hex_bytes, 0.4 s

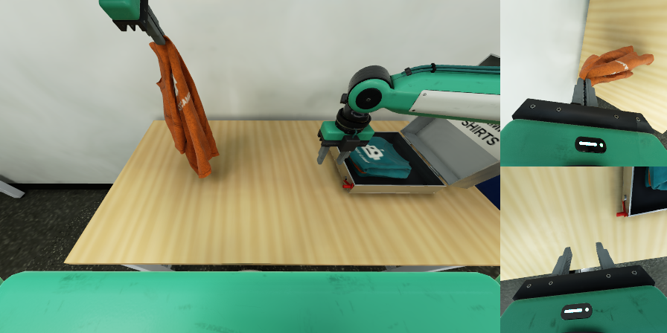R 238 367 332, 0 100 0, 100 0 -1, 48. L -203 99 459, 0 80 60, 0 60 -80, 3. Base. Head 0 50. Camera 581, 0 77 64, 100 0 0

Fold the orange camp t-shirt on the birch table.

8008058018008008008F8A0765968793D7F2803F3D800800800800800
